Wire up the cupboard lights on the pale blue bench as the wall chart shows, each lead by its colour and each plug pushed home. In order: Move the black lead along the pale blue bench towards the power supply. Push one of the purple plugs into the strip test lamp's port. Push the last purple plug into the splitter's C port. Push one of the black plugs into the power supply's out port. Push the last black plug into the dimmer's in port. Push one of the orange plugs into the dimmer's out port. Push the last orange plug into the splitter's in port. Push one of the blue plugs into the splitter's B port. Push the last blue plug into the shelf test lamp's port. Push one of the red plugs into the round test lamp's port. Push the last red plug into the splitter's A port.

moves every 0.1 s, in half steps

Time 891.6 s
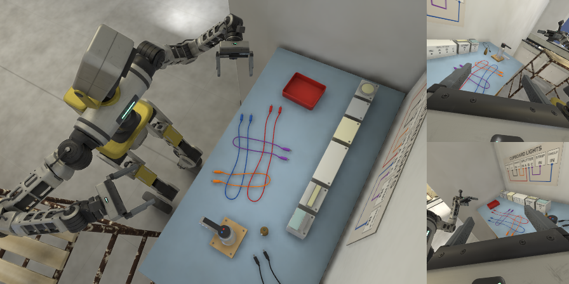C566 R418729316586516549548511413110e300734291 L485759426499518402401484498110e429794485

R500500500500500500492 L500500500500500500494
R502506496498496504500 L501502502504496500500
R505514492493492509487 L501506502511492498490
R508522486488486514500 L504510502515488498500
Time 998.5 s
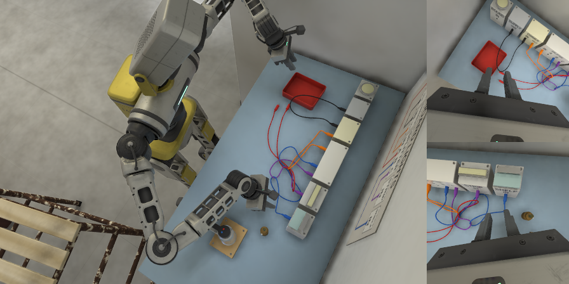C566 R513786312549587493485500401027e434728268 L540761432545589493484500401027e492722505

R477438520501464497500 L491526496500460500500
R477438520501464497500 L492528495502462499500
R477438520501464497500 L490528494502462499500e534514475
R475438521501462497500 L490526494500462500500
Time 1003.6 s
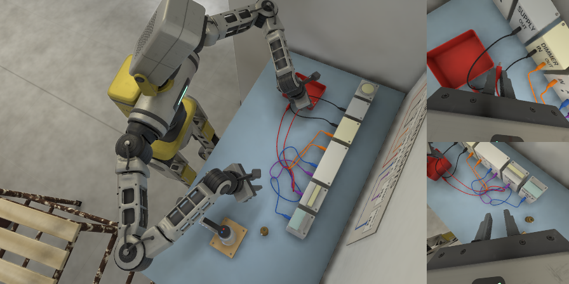C566 R500763322549584521540500408027e418720264 L560799413546589507515500401011e515737476

L584494513499538498500e496478516
L584500520499538498500
L578504526500538500500
L568510537500538500500
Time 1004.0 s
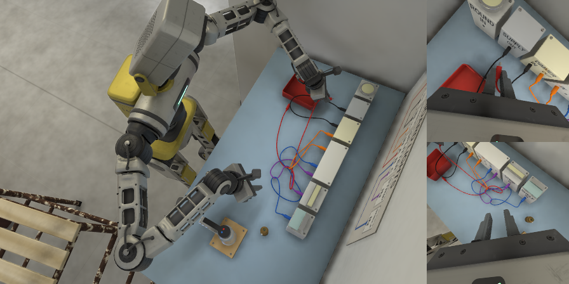C566 R500763322549584521540500408027e418719264 L577799417546589494487500401011e514733480

L559514544501538497500
L545522557502538499500
L536528565500538500500
L535534568500536500500
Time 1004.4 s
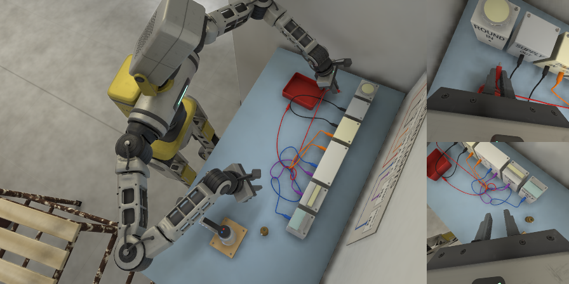C566 R500763322549584521540500408027e418720264 L586804430543588481461500408011e511733484

L538534561500532500500
L535530540502522499500
L529522518502512499500
L515514505502506499500
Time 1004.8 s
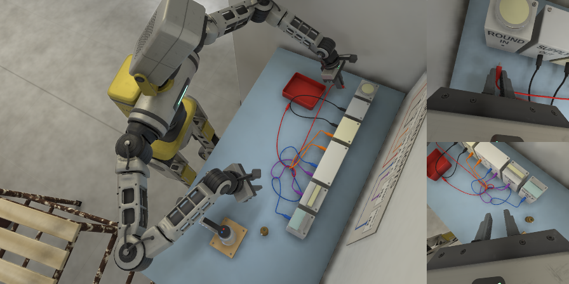C566 R500763322549584521540500408027e418720264 L593810437540588476449500414011e511736483

L505504501
hold
hold
hold
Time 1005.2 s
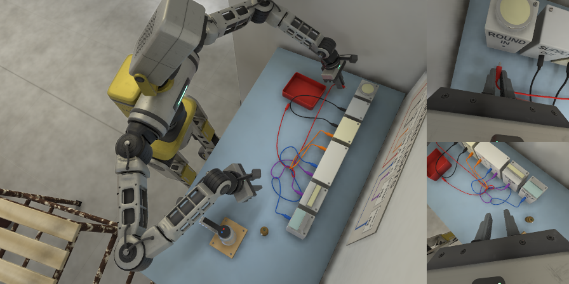C566 R500763322549584521540500408027e418720264 L593810437540588476448500414011e512736483

hold
hold
L512504493
L526508485
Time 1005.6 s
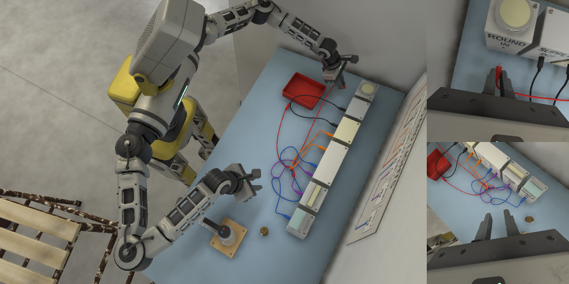C566 R500763322549584521540500408027e418720264 L595811436540588476448500414011e512737482

L533512478
L533510478
L529506483
L522502487
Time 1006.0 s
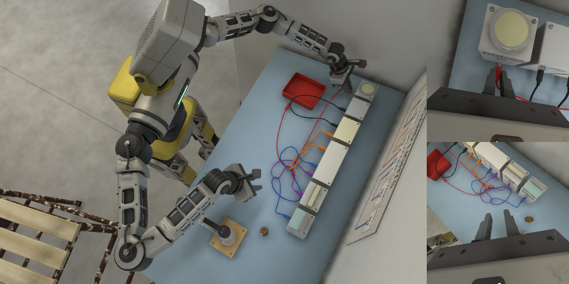C566 R500763322549584521540500408027e418719264 L602812432540588476448500414011e516740473

L521498488499500498500
L521494488498500497500
L528494484496500493500
L529492483496500493500
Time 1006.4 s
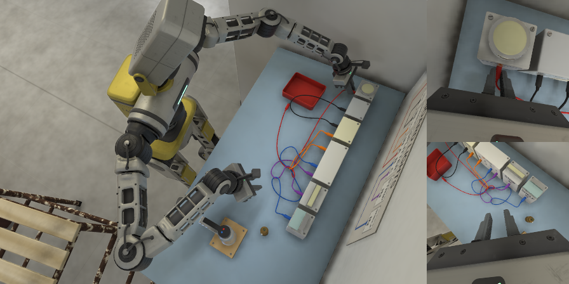C566 R500763322549584521540500408027e418720264 L604812431540588476448500415011e518741468

L524490486496500493500
hold
L517494490496500493500
L511496496497500495500
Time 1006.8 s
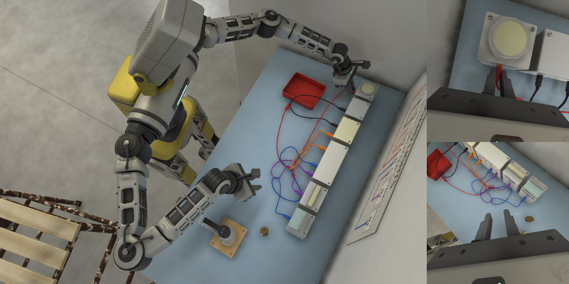C566 R500763322549584521540500408027e418720264 L604812431539589476448500415011e518741468

L502498499
L497500502501500497500
L497502502
L497502502500500500500
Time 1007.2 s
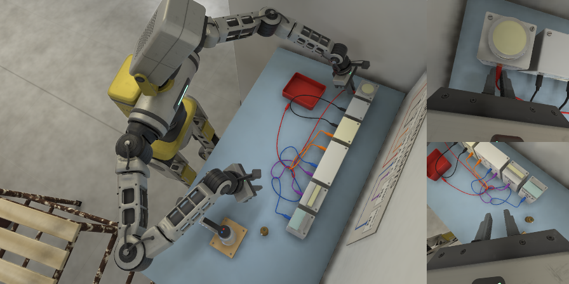C566 R500763322549584521540500408027e418719264 L604812431541588476448501415011e518740469

hold
R501500502
L496502505499500503516
R500500500 L497500502
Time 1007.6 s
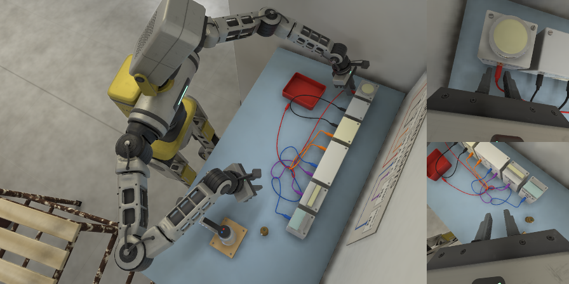C566 R501763322549584521540500408027e418720264 L603813431540588475448500415027e518741469

L498500501500500500500
hold
L498498501
L491486505
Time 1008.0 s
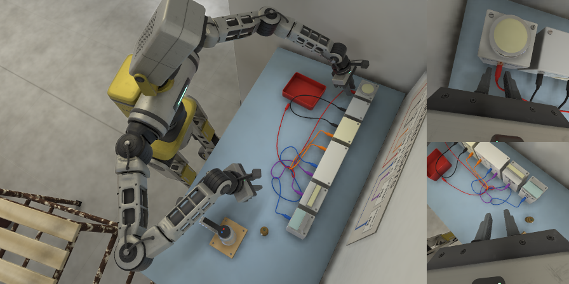C566 R501764322549584521540500408027e418720264 L603812431540588475448500415027e517740470

L482472508500498500500
L469458507500490500500
L456452500500478500500
L449468495500468500500
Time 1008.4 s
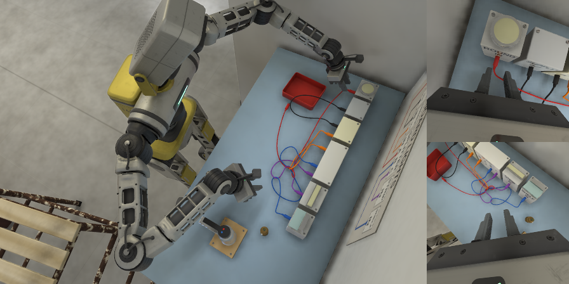C566 R501763322549584521540500408027e418720264 L595803432543588480458500409027e514735479

L448490491500464500500e487478529
Re498494501 L449502488500462500500
L449502488498462501500
L449502488497462499500
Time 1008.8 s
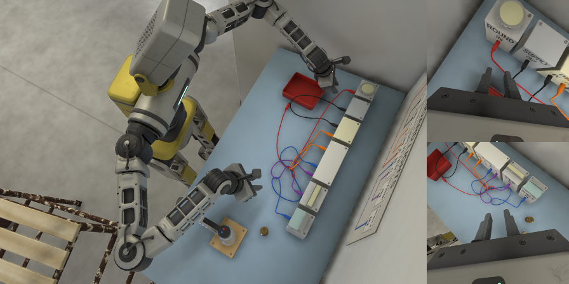C566 R501763322549584521540500408027e418719264 L586803430547588491480500402027e512732484

L447504489500460500500
L449502488500460500500
L449502488500462500500
L447502489500462500500
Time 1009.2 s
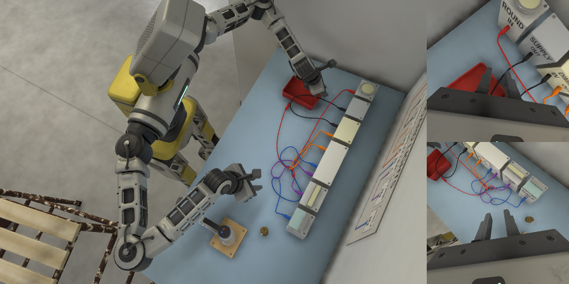C566 R501763322549584521540500408027e418719264 L573804427548588506512500401027e512733484

L446502488500462500500
L446502488499462498500
L447502489500462500500
L446504490500462500500
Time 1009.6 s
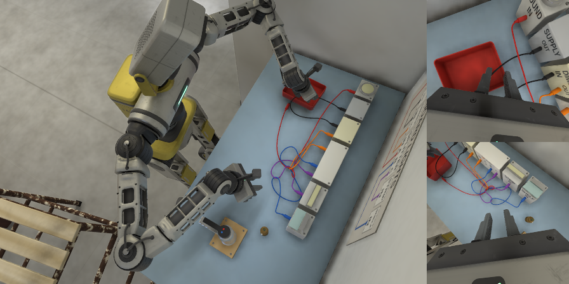C566 R501763322549584521540500408027e418719264 L562804425545587519539500408027e513736481

L445502489500460500500
L445502489500460500500
L445502489500462500500
L445502489500462500500e512510472
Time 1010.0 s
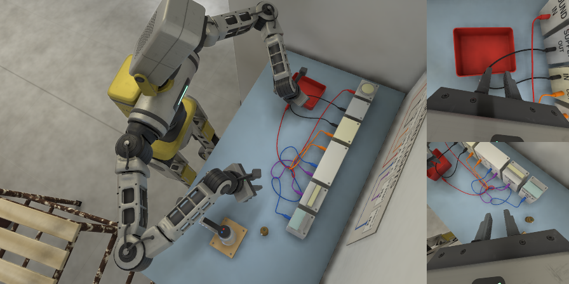C566 R501764322549584521540500408027e418719264 L550804423538587530563499422027e515740476

L445504489500462500500
L446506488502462499500
L446510488500464500500
L454514490500472500500
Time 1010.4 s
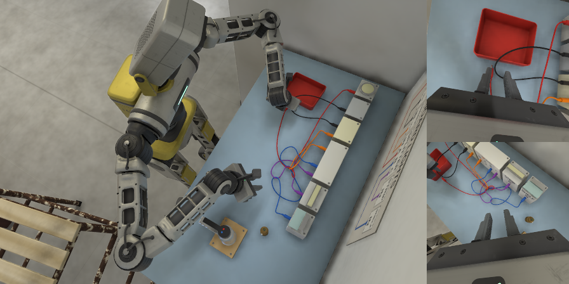C566 R501764322549584521540500408027e418719264 L540806420530587539580499440027e517743469

L468518493501480502500
L485512497
L497504499500496500500
L500500500
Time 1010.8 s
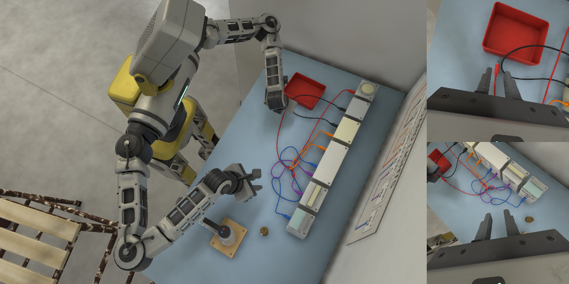C566 R501763322549584521540500408027e418719264 L535808419526587542585500448027e517746467

hold
L500502500500500500497
L498516497
L496532493
L496542493501498502500
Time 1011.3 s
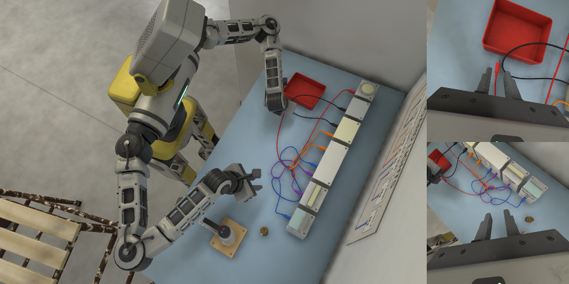C566 R501763322549584521540500408027e418719264 L535811419526587542585500448025e517748466

L497546495503496501495
L499538498
L502526503
L508512509
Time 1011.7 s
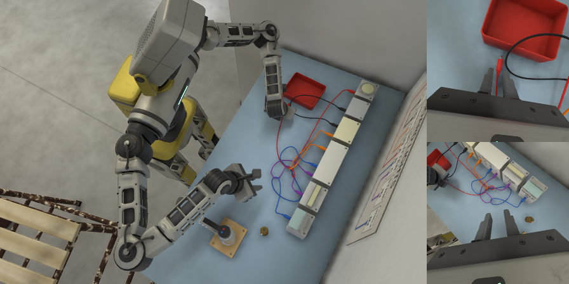C566 R501764322549584521540500408027e418719264 L535819418525586544586501449020e516751463

L511504514
L509500516
L509500516
L505500509
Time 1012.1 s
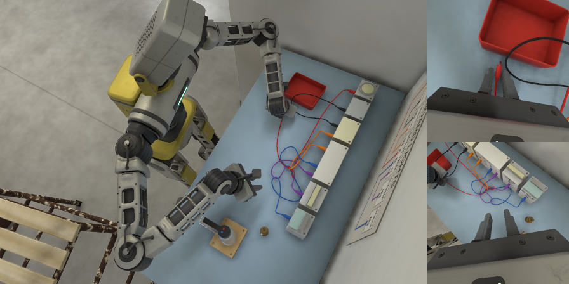C566 R501763322549584521540500408027e418719264 L537820421525586544586500449020e515750466

hold
hold
L500500500500500500496
hold
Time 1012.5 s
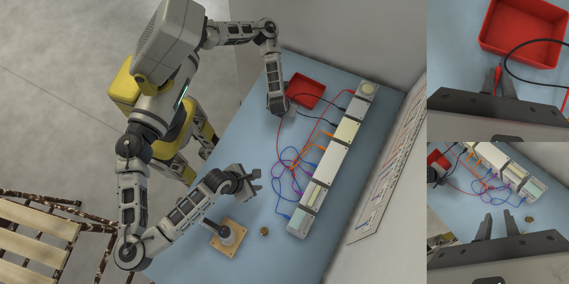C566 R501763322549584521540500408027e418719264 L537820422525586544586500449016e515750466

L500500500500500500484
hold
hold
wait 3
L500486496500504500500
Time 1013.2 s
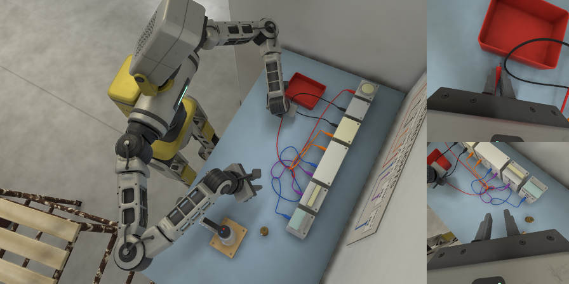C566 R501764322549584521540500408027e418719264 L537820422525586544586500449010e515750466

L501470490500510500500
L502454480500520500500
L502450468500530500500
L505458462500534500500
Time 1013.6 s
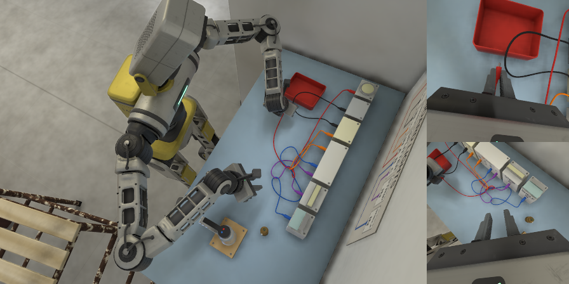C566 R501763322549584521540500408027e418719264 L537810417532586538576500435010e517747466

L507472461500536500500
L511480459500538500500
L512484458500538500500e511482487
L514484457500538500500
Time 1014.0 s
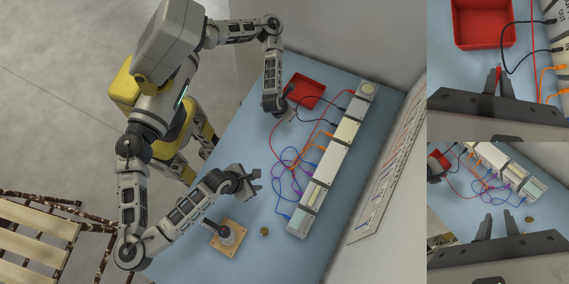C566 R501763322549584521540500408027e418719264 L540806408542586528556500417010e519744463

L516484456500538500500
L514484457498538501500
L514484457497538499500
L513484455499538498500
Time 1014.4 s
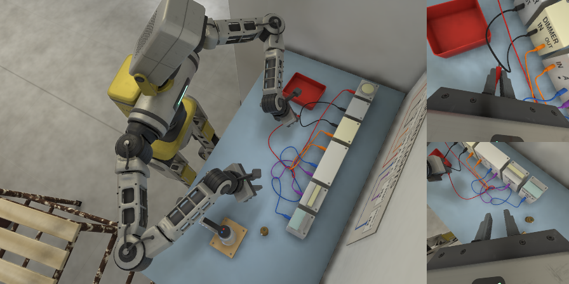C566 R501764322549584521540500408027e418719264 L543802399548586515530500405010e520741461

L513484455500536500500
L513486455500536500500
L511486456500538500500
L511490456500538500500
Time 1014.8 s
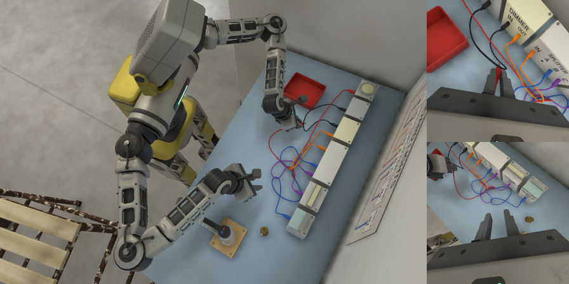C566 R501764322549584521540500408027e418719264 L545800390550586504507500400010e522738459

L510496457498538501500
L509502455498538501500e505488492
L507506456500538500500
L506512455499536498500
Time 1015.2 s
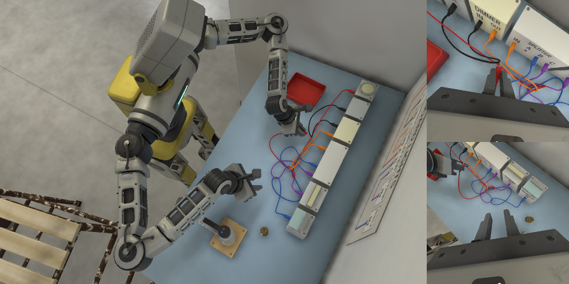C566 R501764322549584521540500408027e418719264 L547800380549587488475500403010e523736457

L506516455499536498500
L512522449500536500500
L517526446500534500500
L519526454498526501500
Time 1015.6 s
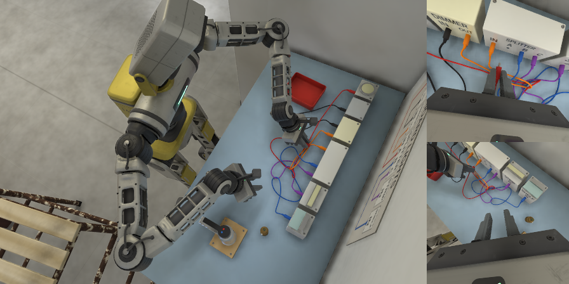C566 R501763322549584521540500408027e418719264 L550804370545586477454500411010e523738452

L517520467498516501500
L510510482
hold
hold
hold
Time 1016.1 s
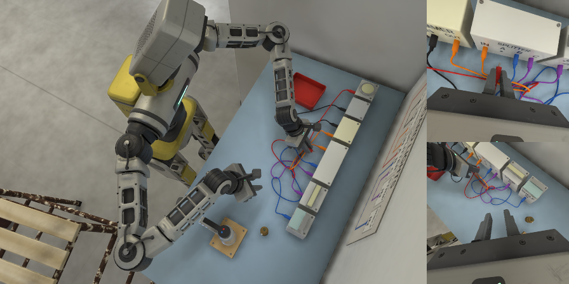C566 R501763322549584521540500408027e418719264 L552807366543586473448499415010e523739449

hold
L512500493502500499500
L524500486
L527506482
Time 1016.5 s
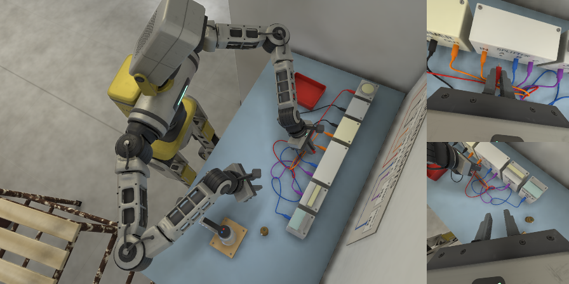C566 R501764322549584521540500408027e418719264 L555807364543586474448500415010e523739447

L524512486500498500500
L516520491
L507522496
L502518496
